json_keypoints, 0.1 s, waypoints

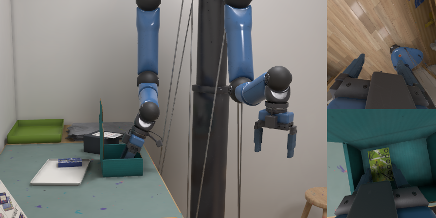R 425 -55 27, 32 -30 -90, -68 -73 1, 57. L 363 508 167, 0 0 -100, 0 -100 0, 94. Base. Camera 1618 1006 527, -79 -58 -18, -59 80 2
{"right": {"points": [386.3, -18.9, 134.3, 450.9, -27.0, 26.4, 398.4, -83.7, 26.9]}, "left": {"points": [362.9, 507.6, 287.1, 363.0, 450.6, 167.1, 362.9, 564.6, 167.1]}, "base": [0.0, 0.0, 0.000]}

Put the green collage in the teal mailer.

{"right": {"points": [385.7, -19.4, 131.3, 455.5, -21.4, 23.5, 394.3, -89.2, 23.9]}, "left": {"points": [362.9, 507.7, 287.2, 363.0, 450.7, 167.2, 362.9, 564.7, 167.2]}, "base": [-0.3, 0.4, 0.000]}
